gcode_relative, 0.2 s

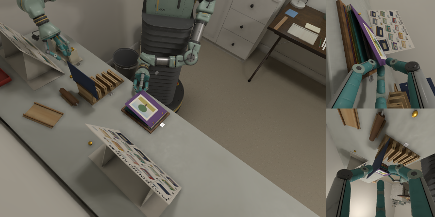R 502 -510 240, 35 47 -81, -79 61 1, 40, tips 0 -28 146, 24 14 146, -24 14 146. L 544 -134 61, 100 -5 -8, 9 11 99, 8, tips 0 21 147, 7 -3 146, -7 -3 146. Base. Camera 1270 -103 968, -56 9 -82, -2 99 12

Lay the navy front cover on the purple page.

T1 G91 G1 X0.0 Y0.0 Z0.0 A0.0 B0.0 C0.0 S40.1
T2 G91 G1 X-6.5 Y-7.1 Z-0.3 A0.0 B0.0 C0.0 S6.5
